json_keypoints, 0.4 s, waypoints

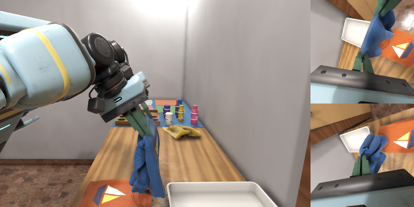R 605 -68 283, 53 16 -83, -85 10 -52, 3. L 607 53 283, 53 -15 -83, -84 -11 -52, 6. Base. Camera 617 -538 455, 2 98 -22, 100 -2 2
{"right": {"points": [541.1, -88.1, 382.5, 614.4, -69.6, 288.6, 595.1, -67.2, 276.8]}, "left": {"points": [543.2, 71.2, 382.6, 596.5, 51.4, 276.1, 618.3, 54.3, 289.6]}, "base": [0.0, 0.0, 0.000]}

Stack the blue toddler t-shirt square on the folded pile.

{"right": {"points": [544.3, -86.4, 321.5, 626.2, -69.5, 234.7, 608.7, -66.8, 221.6]}, "left": {"points": [545.9, 70.1, 321.1, 611.2, 52.1, 221.5, 627.0, 54.6, 233.5]}, "base": [0.0, 0.2, 0.000]}
